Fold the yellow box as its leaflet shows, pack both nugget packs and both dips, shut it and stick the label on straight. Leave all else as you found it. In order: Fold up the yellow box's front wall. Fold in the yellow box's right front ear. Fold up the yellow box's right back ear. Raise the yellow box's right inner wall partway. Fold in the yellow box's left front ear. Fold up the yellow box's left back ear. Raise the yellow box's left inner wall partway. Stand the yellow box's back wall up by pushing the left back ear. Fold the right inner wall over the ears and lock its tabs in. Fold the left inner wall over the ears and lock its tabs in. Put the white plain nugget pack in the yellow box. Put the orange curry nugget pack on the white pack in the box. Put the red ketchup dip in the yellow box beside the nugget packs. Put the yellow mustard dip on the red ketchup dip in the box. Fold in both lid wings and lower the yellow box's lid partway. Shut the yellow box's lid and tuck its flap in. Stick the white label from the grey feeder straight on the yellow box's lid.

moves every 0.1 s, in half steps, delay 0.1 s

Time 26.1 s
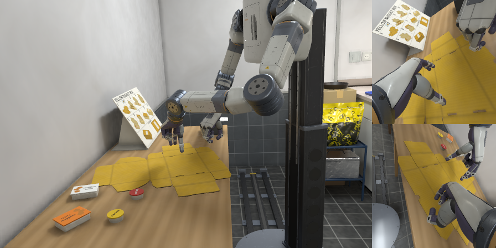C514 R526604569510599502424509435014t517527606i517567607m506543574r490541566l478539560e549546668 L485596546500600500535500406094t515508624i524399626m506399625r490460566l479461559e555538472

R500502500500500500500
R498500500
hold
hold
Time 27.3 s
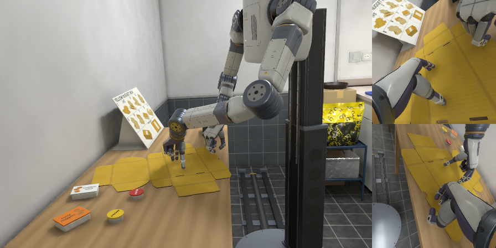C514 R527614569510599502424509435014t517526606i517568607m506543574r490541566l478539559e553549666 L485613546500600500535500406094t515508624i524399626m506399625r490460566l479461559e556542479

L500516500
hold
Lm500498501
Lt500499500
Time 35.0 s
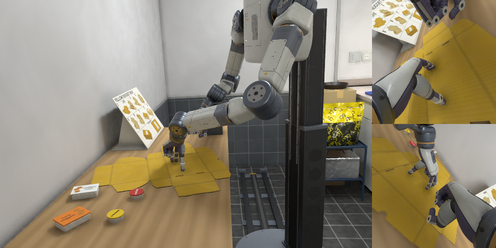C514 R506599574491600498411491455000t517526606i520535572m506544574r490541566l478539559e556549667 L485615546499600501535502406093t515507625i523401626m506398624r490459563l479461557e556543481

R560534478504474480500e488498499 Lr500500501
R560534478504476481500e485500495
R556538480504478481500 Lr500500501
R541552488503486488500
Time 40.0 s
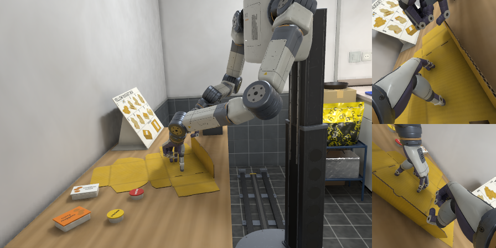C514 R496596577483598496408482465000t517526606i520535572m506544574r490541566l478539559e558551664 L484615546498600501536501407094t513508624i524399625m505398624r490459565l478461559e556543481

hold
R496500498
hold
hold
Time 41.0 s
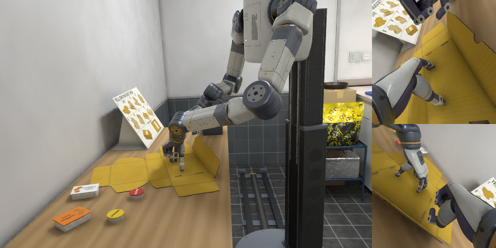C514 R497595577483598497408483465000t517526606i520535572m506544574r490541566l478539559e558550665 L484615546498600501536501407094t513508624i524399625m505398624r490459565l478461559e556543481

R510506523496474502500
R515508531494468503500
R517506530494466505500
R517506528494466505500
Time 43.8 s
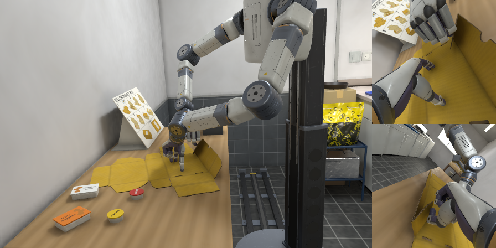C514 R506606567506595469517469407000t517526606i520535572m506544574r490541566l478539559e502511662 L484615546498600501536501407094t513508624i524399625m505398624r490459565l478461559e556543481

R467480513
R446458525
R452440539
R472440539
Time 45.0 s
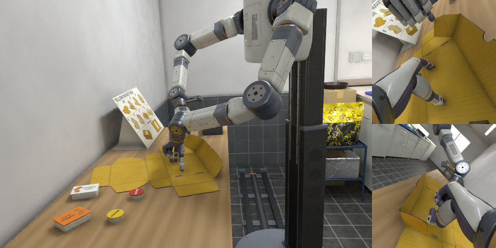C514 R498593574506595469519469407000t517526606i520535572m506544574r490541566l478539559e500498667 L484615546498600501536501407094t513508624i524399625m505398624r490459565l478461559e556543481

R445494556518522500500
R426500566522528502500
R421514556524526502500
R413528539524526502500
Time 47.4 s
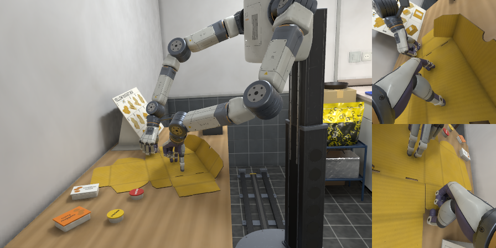C514 R454620589498600510472509404000t515524607i520535572m506544574r490541566l478539559e491503639 L484615546498600501536502407094t513509624i524400625m505398624r490459565l478461559e556543481

R499486492461498492500
R499482492461500492500
R501476490469500493500e524528538
R503470486480500496500e513508529
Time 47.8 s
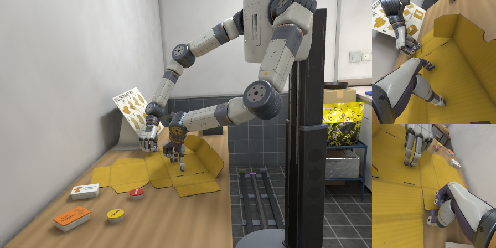C514 R454617588503599485472487405001t515524608i520535572m506544574r490541566l478539559e496510648 L484615546498600501536502407095t514509624i524400625m505399624r490459565l478461559e556543480

R504468480
R503466474500500500500
R505466467506500499500
R506464463508500499500
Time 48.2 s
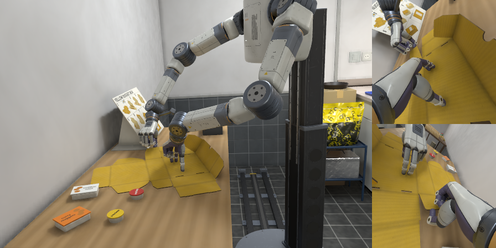C514 R454611586503598481472483405000t516525607i520535572m506544574r490541566l478539559e497508653 L484615546498600501536502407095t514509624i524400625m505399624r490459565l478461559e556543480

R508468455508500501500
R509474449508498501500
R510486443508498501500
R510494441510500501500
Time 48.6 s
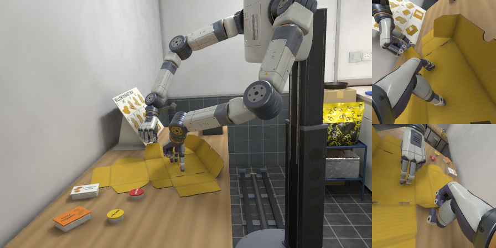C514 R456604578503599487473488404000t516526606i520535572m506544574r490541566l478539559e493500650 L484615546498600501536502407095t514509624i524400625m505399624r490459565l478461559e556543481

R512508439508500501500
R510518441
R510534441502500500500
R510546443
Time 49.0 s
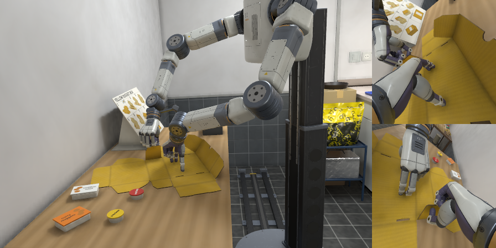C514 R459606565502600491473492404000t517526606i520535572m506544574r490541566l478539559e490499640 L484615546498600501536502407095t514509624i524400625m505399624r490459565l478461559e556543481

R507554451
R505554467
R502536484
R500510496
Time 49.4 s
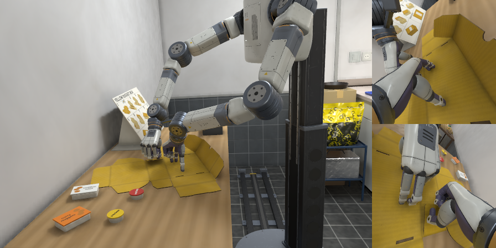C514 R461616557502600492473493404000t517526606i520535572m506544574r490541566l478539559e492508629 L484615546498600501536502407095t514509624i524400625m505399624r490459565l478461559e556543481

R495470511
R490436525
R488414537
R490410539
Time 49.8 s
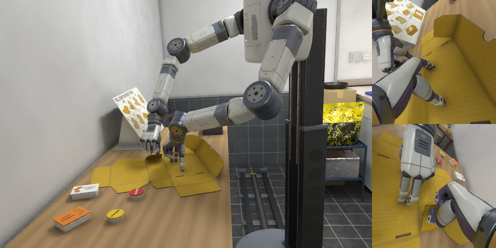C514 R460608560502600492473492404000t517526606i520535572m506544574r490541566l478539559e491503633 L484615546498600501536502407095t514509624i524400625m505399624r490459565l478461559e556543481

R493442527
R497478510
R498500500
hold
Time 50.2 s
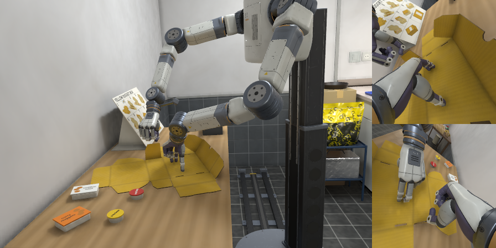C514 R459598564502600491473492404000t517526606i520535572m506544574r490541566l478539559e488491640 L484615546498600501536502407095t514509624i524400625m505399624r490459565l478461559e556543481

hold
hold
hold
R512494539504496502500 L508506497
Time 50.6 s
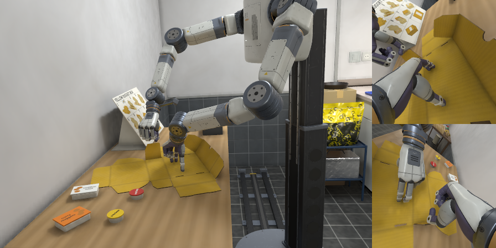C514 R459598564502600492473492404000t517526606i520535572m506544574r490541566l478539559e488491639 L484615546498600501536502407095t514509624i524400625m505399624r490459565l478461559e556543481

R526486582508492501500 L507492491498504496500
R531484606510492501500 L509486467498514496500
R534492605510490501500 L507488445498520498500t501500500
R530508604510490503500 L504510455500516500500t501501500i500499500r500500501l501500501
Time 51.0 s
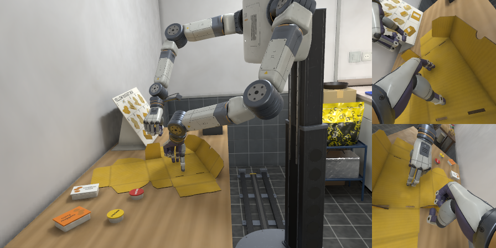C514 R464595581501600497478497403000t517526606i520535572m506544574r490541566l478539559e489485649 L486613542500600500530500405092t514507624i524400625m507399625r490459565l478461559e557542478

R526526602512490501500 L502534478
R520540601512490501500 L500530498
R516546599510490501500 Lm499499501
R514554601510490501500
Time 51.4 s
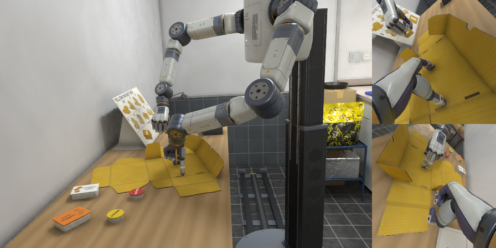C514 R469600602499600505485504401000t517526606i520535572m506544574r490541566l478539559e493483661 L486615538499600502525502403094t515509624i524399625m508400624r490459566l479461560e557541477

R511556589510490501500 Lm498498502
R506564560 Lt499498500m498497502
R500570524 Lt499497501i499500500
R496564500 Lm498496502
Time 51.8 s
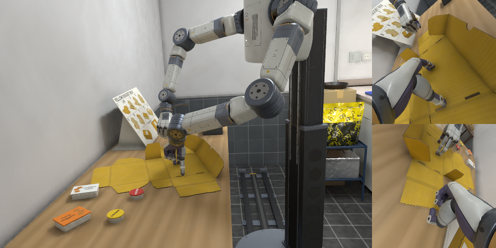C514 R472612618498599510490509401000t517526606i520535572m506544574r490541566l478539559e498490668 L486615538499600502525502403094t515509624i524399625m507401624r490459566l479461560e557541477

R497552492 Lm498496502
R497530488 Lt499497501m497495502
R499512486 Li501500500m497495502
R500504484 Lt499497501m497495502
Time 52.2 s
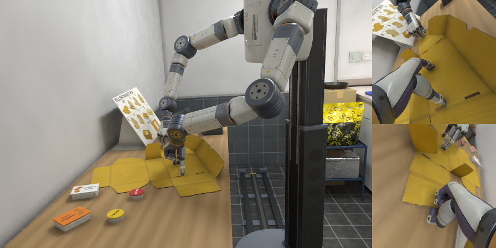C514 R472621616498599510490510401000t517526606i520535572m506544574r490541566l478539559e499500665 L486615538499600502525503403093t515508624i523399625m507400625r490459566l479461560e557541477

R501504486 Lm497495502
Lm497494501
R499506490
Lt500497500m497493501
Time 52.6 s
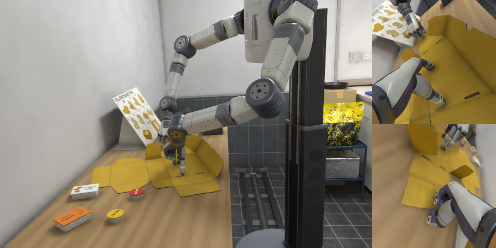C514 R472620615497599510490510401000t516525607i520535572m506544574r490541566l478539559e498499664 L486615538498600503525503403093t515508624i524399625m506401626r490459566l479461560e557541477

hold
hold
Lm497493500
Re509510509 Lt500496501m497492500
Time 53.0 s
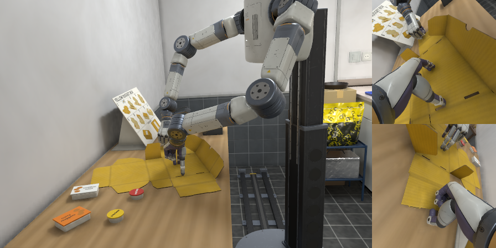C514 R472620615497599510490510401000t516525607i520535572m506544574r490541566l478539559e498499664 L486615538498600503525503403094t515508624i524399625m506400626r490459566l479461560e557541477

Re511514511
Re513516513
Re513516513
Re516518515 Lm499496501
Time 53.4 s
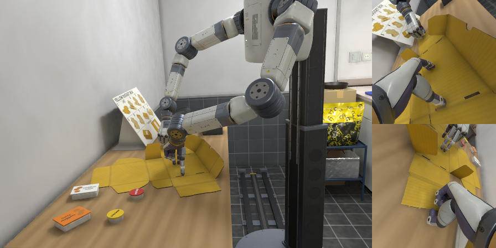C514 R472620615497599510490510401000t516525607i520535572m506544574r490541566l478539559e500501666 L486615538499600502525502403096t515508624i524399625m505396625r490459566l479461560e557541477

Re515520513 Lt500495502m499497501
Re517520514
Re517524512 Lm499498501
R499506490e519522514 Lm499498501
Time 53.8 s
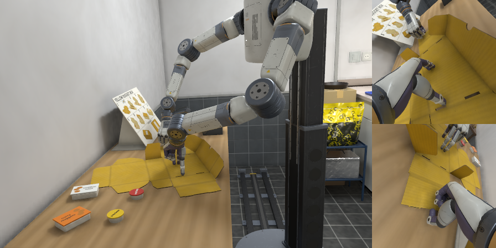C514 R472620615497599510490510401000t516525607i520535572m506544574r490541566l478539559e503504670 L486615538498600502525502403095t515508624i524399625m506396625r490459566l479461560e557541477

Re521524514 Lm500499501
Re523526514
Re523528512 Lm500500501
Re525530512
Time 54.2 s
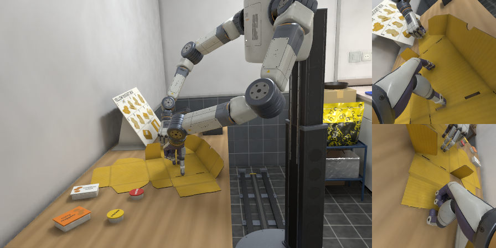C514 R472620615497599510490510401000t516524607i520535572m506544574r490541566l478539559e507508673 L486615538498600502525502403095t515508624i524399625m506396625r490459566l479461560e557541477

Re527532511 Lm500501501
Re529534509
Re531534507
Re531536505 Lm500502501
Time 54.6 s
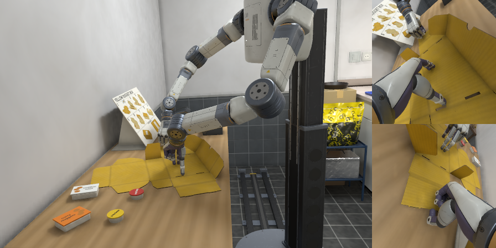C514 R472620615497599510490510401000t516524607i520535572m506544574r490541566l478539559e513513676 L486615538498600502525502403095t516508624i524399625m506397625r490459566l479461560e557541477

Re533538505 Lt499495500
R499504490498500498500e534540503
R499498488485500495500e539538504 Lm499503502
R501490488471498493500e537532504 Lt498494501
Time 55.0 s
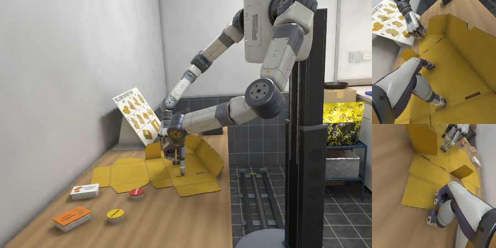C514 R472620615498600509490509401000t516524607i520535572m506544574r490541566l478539559e519520678 L486615538499600502525502403096t516509623i524399625m506397625r490459566l479461560e557541477

R501484488461500492500
R499480486461500492500 Lt498493502m499504502
R498478484
R498474480494500499500
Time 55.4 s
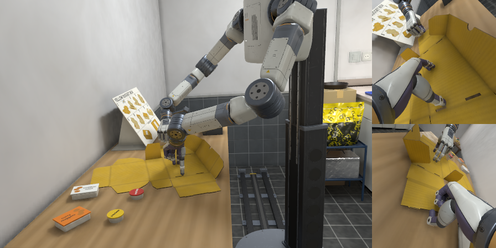C514 R473617614503599486490486401001t516523608i520535572m506544574r490541566l478539559e526526678 L486615538498600502525503403095t514509624i524399625m506398625r490459566l479461560e557541477

R499468474514500503500 Lt500492502
R503466468529500505500
R504466461535500507500 Lm500502502
R506470457535500507500 Lt500492502
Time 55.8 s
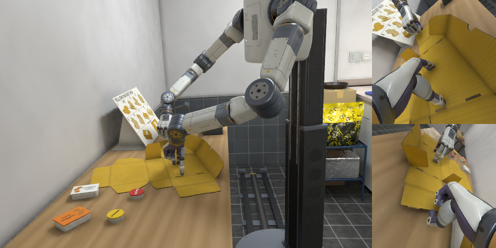C514 R473611612500600499491499400002t516523609i520535572m506544574r490541566l478539559e524520681 L486615538498600502525502403095t514508624i524399625m506399625r490459566l479461560e557541477

R506474455531500507500
R505480453523500506500
R505484451506500501500 Lt501492502
R507486449490500497500 L504524498
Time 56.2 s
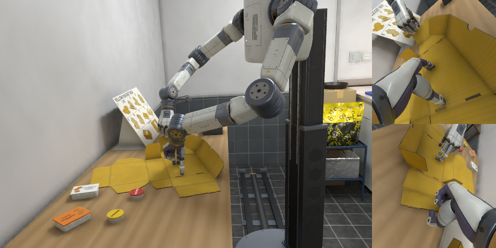C514 R474605607496598519490518402002t516523608i520535572m506544574r490541566l478539559e517513680 L486615538498600502525502403094t514507624i524399625m506398625r490459566l479461560e557541477

R507494447480500496500
R509504447475502494500
R509516449471500493500 Lm500503501
R505522453471500493500 Lt501494501m500504501
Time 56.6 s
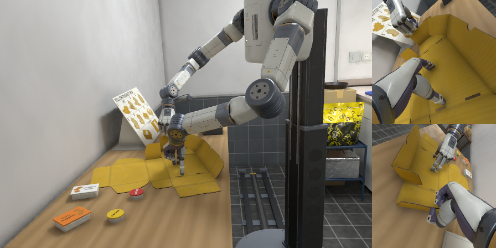C514 R477602596499600505490505401000t517527604i520535572m506544574r490541566l478539559e516515678 L486615538498600502525502403093t514507625i524399625m506398625r490459566l479461560e557541477

R501522470480500496500 Lt502494501
R497510490
R492494525 Lm500504502
R487484552 L506518497
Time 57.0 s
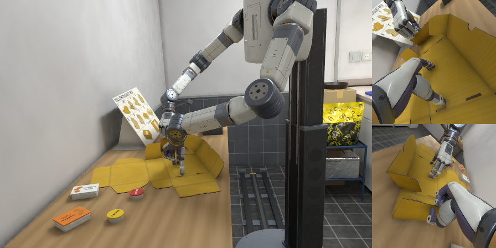C514 R477605591501600493491494401000t517526606i520535572m506544574r490541566l478539559e518520676 L485615538498600502525502403094t515508624i524399625m507399625r490459566l479461560e557541477

R484472564 L506488497
R485464556 L506458499
R489472533 L500456500t500500501m500501500
R497486512 Lt499505499m500498499
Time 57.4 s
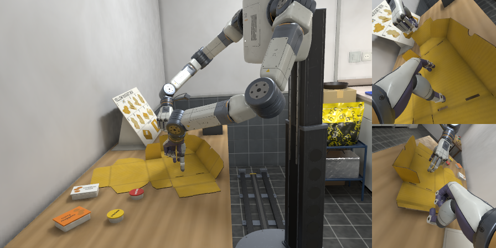C514 R474599603501600493491493401000t517526606i520535572m506544574r490541566l478539559e521515683 L486610538500600501525501403086t516501626i524399625m506402627r490459566l479461560e557540475

L502496500t499506499m500497499
Lm500498499
hold
hold
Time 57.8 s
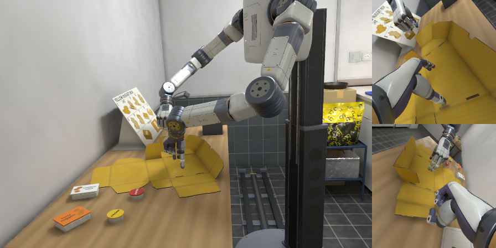C514 R474598604501600493491493401000t517526606i520535572m506544574r490541566l478539559e522514685 L486608537500600500525500403093t515507624i524399625m506399626r490459566l479461560e557539473

hold
R502502502 L500502502
hold
hold
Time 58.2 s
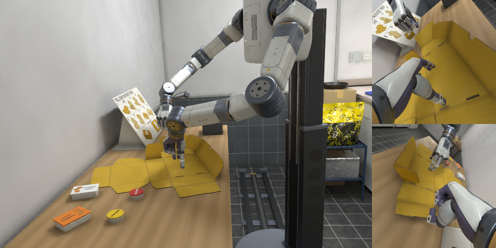C514 R475598604501600493491493401000t517526606i520535572m506544574r490541566l478539559e522514685 L486609538500600500525500403094t515508624i524399625m506399625r490459566l479461560e557539474

hold
Rt500500502i500499505m500500501
Rt501494509i500503527m499501512
Rt501482516i502528549m499510532
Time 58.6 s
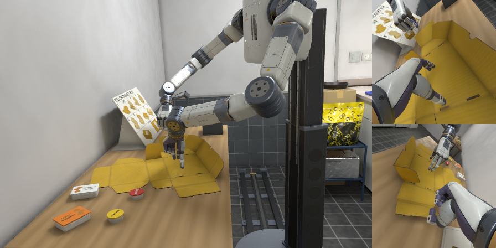C514 R474598604501600493491493401000t517526608i520534576m506543575r490541566l478539559e522514685 L486609538500600500525500403094t515508624i524399625m506399625r490459566l479461560e557540474

Rt500470515i504561545m499539546
Rt499474508i503564521m501559535
Rt498481500m501543515
Rt498491498i500515496m501524501
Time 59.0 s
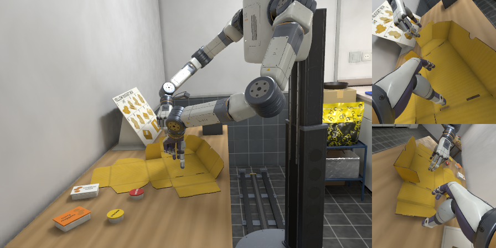C514 R474598604501600493491493401084t517495625i523597627m505591626r490541566l478539559e522514685 L486609538500600500525500403094t515508624i524399625m506399625r490459566l479461560e557540474

Rm501510500
hold
Rt500499500
Li498499500m499508500
Lt500502499i495498499m498533491
